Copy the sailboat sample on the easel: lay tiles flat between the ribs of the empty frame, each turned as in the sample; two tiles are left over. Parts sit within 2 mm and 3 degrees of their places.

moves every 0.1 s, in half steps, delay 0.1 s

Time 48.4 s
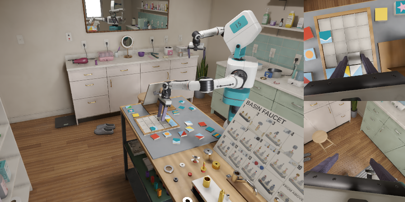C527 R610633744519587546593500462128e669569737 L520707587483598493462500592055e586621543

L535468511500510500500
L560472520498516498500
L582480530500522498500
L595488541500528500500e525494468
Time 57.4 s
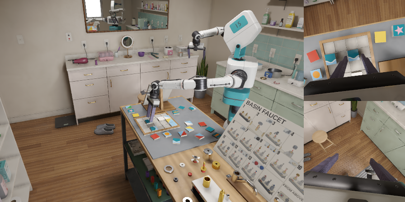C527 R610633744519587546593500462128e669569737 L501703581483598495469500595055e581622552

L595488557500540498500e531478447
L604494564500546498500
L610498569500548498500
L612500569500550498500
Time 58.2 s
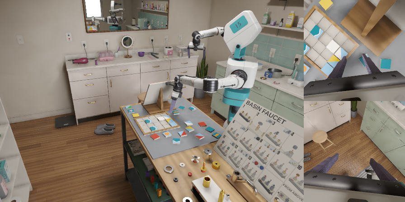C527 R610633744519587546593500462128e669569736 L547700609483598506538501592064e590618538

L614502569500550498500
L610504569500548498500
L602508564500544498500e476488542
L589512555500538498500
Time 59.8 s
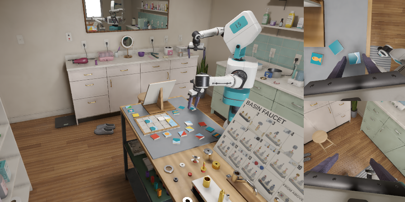C527 R610633744519587546593500462128e669569736 L587710633491598515584500554064e581620553

hold
hold
L502498500500500500475
hold
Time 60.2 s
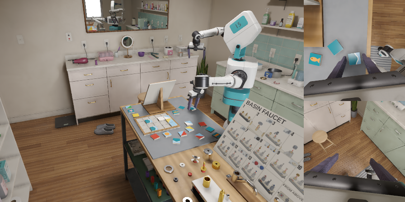C527 R610633744519587546593500462128e669569736 L588711633490598515584500554064e580620554

L500500500
hold
hold
hold
hold
L500500500500500500490
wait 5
L494482495
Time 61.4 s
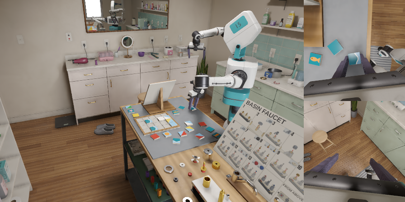C527 R610633744519587546593500462128e669569736 L588711633490598515584500554046e580620554

L485464489
L466460475500502500500
L448466459e531486447
L427474443500504500500
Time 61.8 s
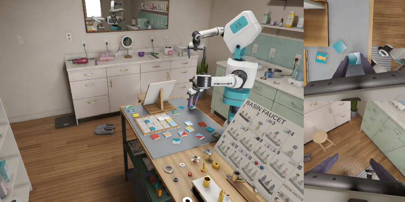C527 R610633744519587546593500462128e669569736 L582704629491598515585500553046e585617545

L410484433500506500500
L401494424498506500500
L395498420498506502500
L393500419500506502500e523510472
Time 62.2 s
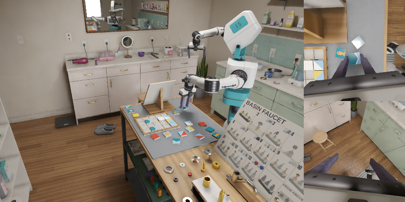C527 R610633744519587546593500462128e669569736 L562701614492598515587499549046e594620533

L393500417500506502500e511506487
L393500417498506502500e502500498
L395500420498506502500
L395498420498506502500
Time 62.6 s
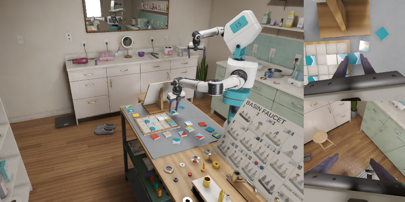C527 R610633744519587546593500462128e669569737 L538701595493598516589499545046e595621532

L395500420498506502500
L397506422500506502500
L403510426500504504500
L414516437498504504500
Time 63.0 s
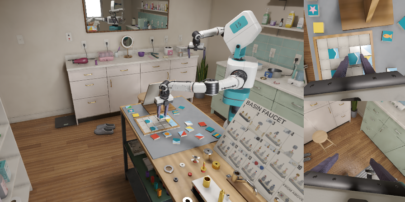C527 R610633744519587546593500462128e669569736 L516701577494598517591498541046e588624540

L429520449
L451520465498502502500
L472518481498502502500
L487510493498502502500
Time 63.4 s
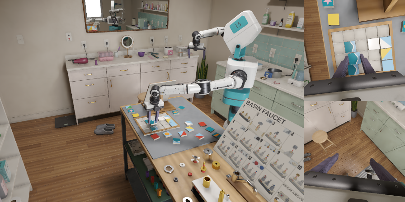C527 R610633744519587546593500462128e669569736 L502705567494598517592499539046e581629551

hold
hold
hold
L498506502
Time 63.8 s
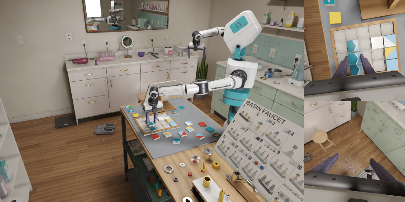C527 R610633744519587546593500462128e669569736 L501706566493598516592500539046e580629552

L498512502
L500514502
L500512500
hold
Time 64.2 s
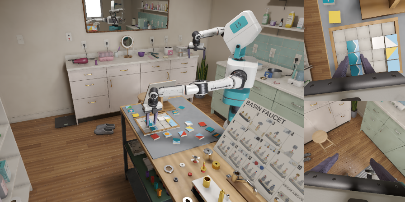C527 R610633744519587546593500462128e669569736 L501708567493598516592500539046e580631553

hold
L500502500
hold
L500502500500500500510
L500502500500500500509
hold
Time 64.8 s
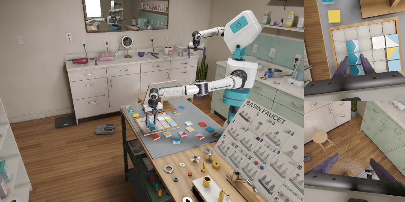C527 R610633744519587546593500462128e669569736 L501709567493598516592500539046e580631553

hold
L500498500
Re500500502 L504484496e502484496
L509470491500500500509
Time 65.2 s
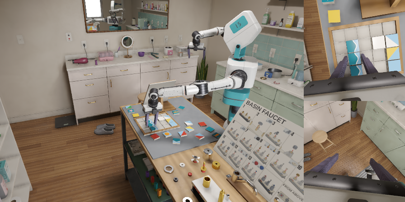C527 R610633744519587546593500462128e669569737 L502708566493598516592500539055e580629552

L522466478500498500500
L538472463500496500500
L551478451500496500500
L560486441500496498500
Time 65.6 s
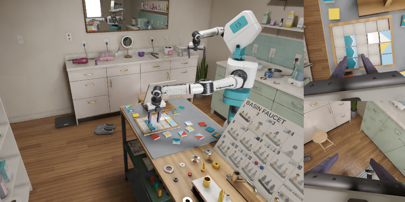C527 R610633744519587546593500462128e669569737 L509701559492598516591501541064e588625539

L564496436500494498500
L564506438500494500500
L559512445500496498500
L549514454500496498500
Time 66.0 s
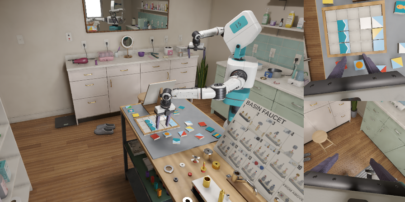C527 R611633744519587546593500462128e669569737 L523702545492599515590501545064e602626524

L533514469
L520512482
L509508491
hold
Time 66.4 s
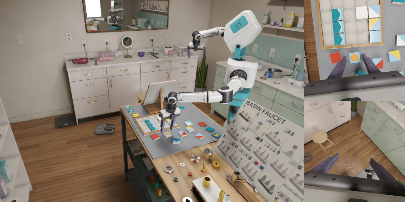C527 R610633744519587546593500462128e669569737 L528705541492599515589500546064e607628520

hold
hold
L500514502500498500500
L500528502502498500500
L500528500
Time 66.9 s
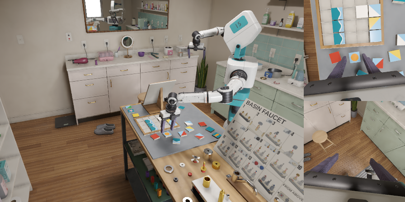C527 R610633744519587546593500462128e669569737 L528707541492599515589500546064e607628520

L500522498
L500512500
hold
hold
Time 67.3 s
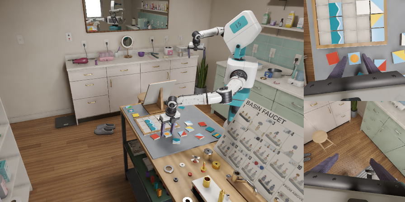C527 R610633744519587546593500462128e669569737 L528711541492598516589500546064e607629521

L500500500500500500475
hold
hold
hold
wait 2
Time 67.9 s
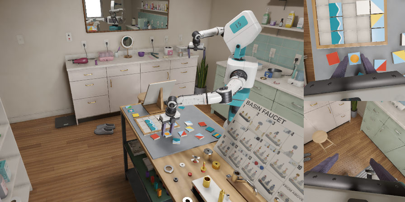C527 R610633744519587546593500462128e669569737 L528711541492598516589500546047e607629521

hold
hold
L499480508500500500490
L500462518
L500460540500502500500e498486504
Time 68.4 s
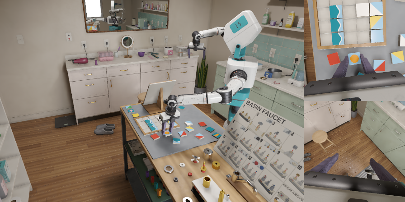C527 R610633744519587546593500462128e669569737 L528707542492598516589500546046e607628521

L498466566500504500500e487486511
L497474592e478484518
L497484610500504500500
L498492624500506500500
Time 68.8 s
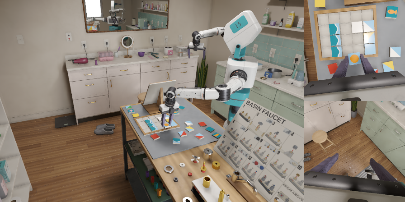C527 R610633744519587546593500462128e669569737 L528701562492598515590500544046e602625524

L498500630500506498500
L498504628
L498508622502504500500e452484556
L498516604502504502500
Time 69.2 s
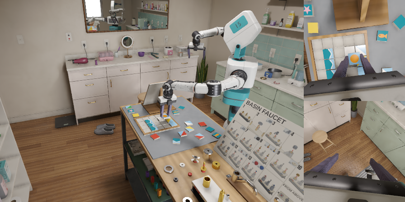C527 R610633744519587546593500462128e669569737 L527702590494599515591500541046e591622536

L498520584502504502500
L498520558
L499516536
L500510516
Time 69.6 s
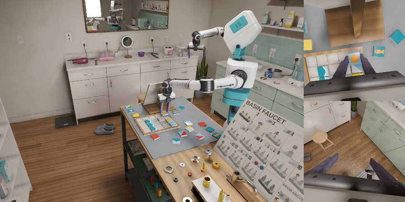C527 R610633744519587546593500462128e669569737 L527706605493598516592500539046e585622544

L500502504
hold
hold
L500504500
L500508500
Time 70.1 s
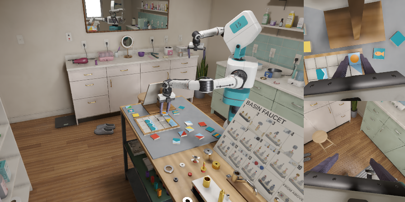C527 R610633744519587546593500462128e669569737 L527707605493598516592500539046e585622544

L500512498
L500510498
L500506500
hold
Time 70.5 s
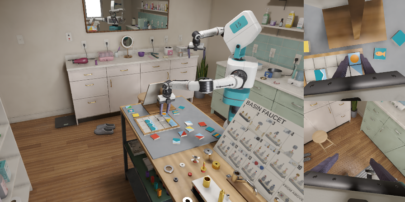C527 R610633744519587546593500462128e669569737 L527709605493598516592500539046e585623544

hold
L500502500500500500510
L500502500500500500509
hold
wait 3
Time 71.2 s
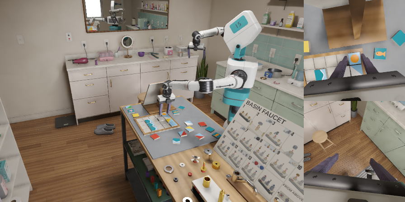C527 R610633744519587546593500462128e669569737 L527709605493598516592500539055e585623544

L500498500
L506486501
L514472501500496500509
L534466503502488500500
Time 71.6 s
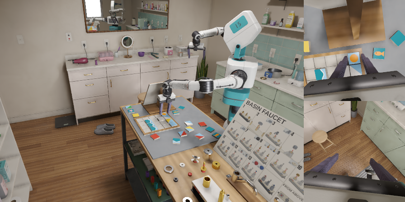C527 R610633744519587546593500462128e669569737 L528706605493598516592500540055e586622543

L553470509504482502500
L573480517506474503500
L586488528506466503500e527490466
L590494547506462505500e513488485
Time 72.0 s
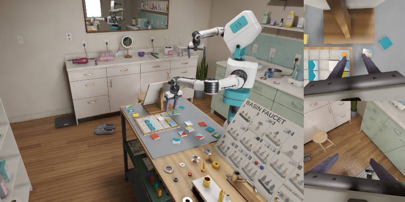C527 R610633744519587546593500462128e669569737 L544701609487598518582501557064e592620535

L586498563508460505500e497490506
L573504573508460503500
L557506580506462503500
L543512576504468502500
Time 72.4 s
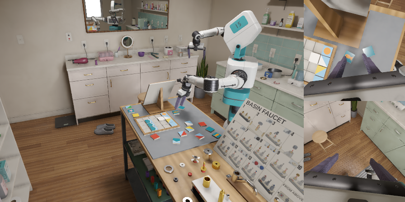C527 R610633744519587546593500462128e669569737 L560701624477596517561501579064e587618541

L530516565504476502500
L516514548504484502500
L509510529502490502500
L505506513502494500500
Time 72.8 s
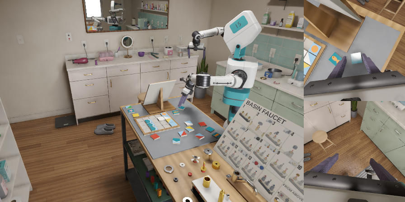C527 R610633744519587546593500462128e669569737 L564704635473595515550501587064e581618554

L502502504
Le500494500
hold
hold
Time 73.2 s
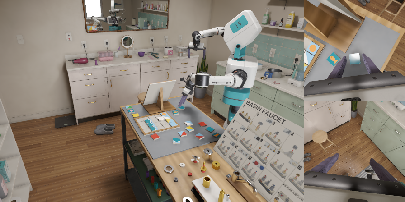C527 R610633744519587546593500462128e669569737 L564704636473595515549500587064e580617554

hold
hold
Re502510498 L500516498
L500528498
L500528498
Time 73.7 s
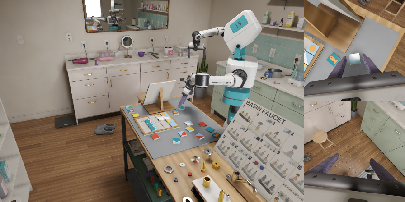C527 R611633744519587546593500462128e669570737 L565707636473595515549500587064e580620554

L500520500
L500512500
hold
hold
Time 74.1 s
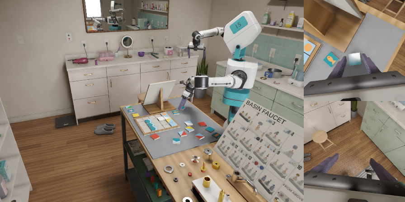C527 R610633744519587546593500462128e669570737 L564710636473595515549500587064e580621554

L502500500500502500475
hold
hold
hold
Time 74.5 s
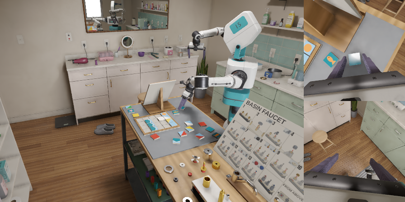C527 R610633744519587546593500462128e669570737 L564710636473595515550500587047e580621554

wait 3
L500500500500500500490
hold
hold
L497482494500498500500
L491464485500494500500
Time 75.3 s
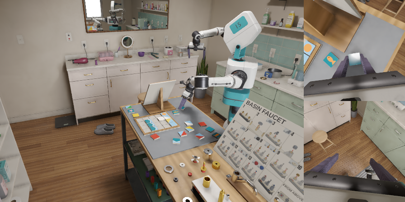C527 R610633744519587546593500462128e669570737 L564709635473595515549500587046e580620554

L479460464500490500500
L468466441498484500500
L453474419500478500500e538496437
L439484404500474500500e545500432
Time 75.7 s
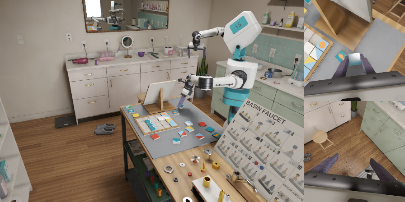C527 R610633744519587546593500462128e669570737 L557701623472595512538500592046e587619542

L430494397500470500500
L424498394498468500500
L418500396498468500500
L411500399498466502500
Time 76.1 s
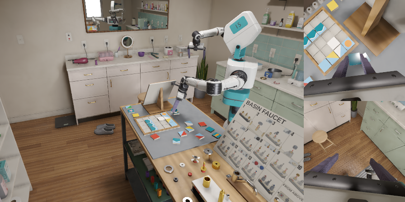C527 R610633744519587546593500462128e669570737 L540700599470595505516499599046e595622531

L407500405498466502500e507500493
L402500410498468502500e493496507
L398498416498468502500e482494520
L393500419500468502500
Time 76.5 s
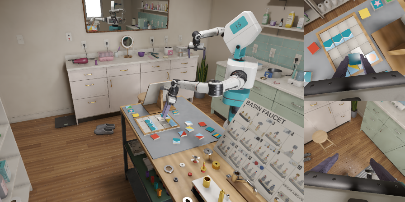C527 R610633744519587546593500462128e669570737 L519700579470595497490500600046e594622532

L392502427500468502500
L398508436498470502500
L408514449498476504500
L423520463498480504500
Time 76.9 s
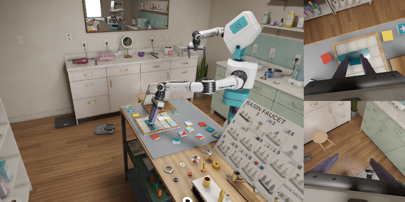C527 R610633744519587546593500462128e669570737 L497702564472595490468500595046e585624544

L446520477500486502500
L467516489500492502500
L482510496
hold
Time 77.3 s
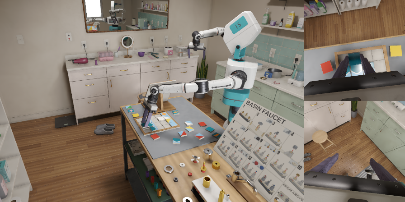C527 R610633744519587546593500462128e669570737 L489706560472595488461500592046e580628553

hold
hold
L500504500
L500510500
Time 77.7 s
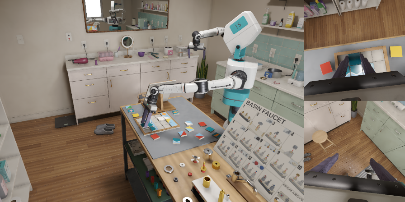C527 R610633744519587546593500462128e669570737 L489706560472595488461500592046e580628553

L500512502
L500512502
hold
hold
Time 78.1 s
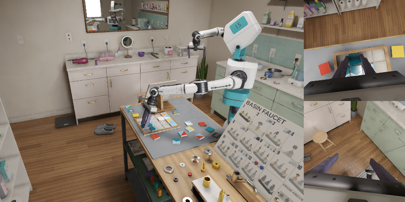C527 R610633744519587546593500462128e669570737 L488708560472595488461500592046e580629553

hold
L500500500500500500510
L500500500500500500509
hold
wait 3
